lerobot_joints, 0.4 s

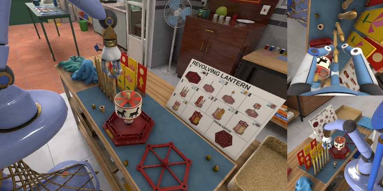R joints -38 25 -44 112 22 52 -9, 472 10 1007, 0 0 -100, 99 -16 0, 8, tips 0 -11 146, 11 6 146, -10 6 146. Torso joints 577. Base. Camera 187 -594 1396, 49 61 -62, 80 -60 4
{"j1.pos": -37.8, "j2.pos": 24.8, "j3.pos": -44.4, "j4.pos": 112.0, "j5.pos": 22.2, "j6.pos": 52.0, "j7.pos": -8.9, "grip.pos": 5, "thumb_x.pos": 0.0, "thumb_y.pos": -11.0, "thumb_z.pos": 145.9, "index_x.pos": 11.0, "index_y.pos": 6.0, "index_z.pos": 146.1, "middle_x.pos": -10.3, "middle_y.pos": 6.0, "middle_z.pos": 146.3, "t1.pos": 577.4, "forward.pos": 0.0, "left.pos": 0.0, "turn_left.pos": 0.0}

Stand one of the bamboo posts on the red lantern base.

{"j1.pos": -33.4, "j2.pos": 22.3, "j3.pos": -44.5, "j4.pos": 106.2, "j5.pos": 18.4, "j6.pos": 58.9, "j7.pos": -16.7, "grip.pos": 0, "thumb_x.pos": 0.0, "thumb_y.pos": 3.1, "thumb_z.pos": 137.8, "index_x.pos": -7.2, "index_y.pos": -3.8, "index_z.pos": 133.8, "middle_x.pos": 8.1, "middle_y.pos": -4.8, "middle_z.pos": 134.0, "t1.pos": 577.3, "forward.pos": 0.0, "left.pos": 0.2, "turn_left.pos": 0.0}
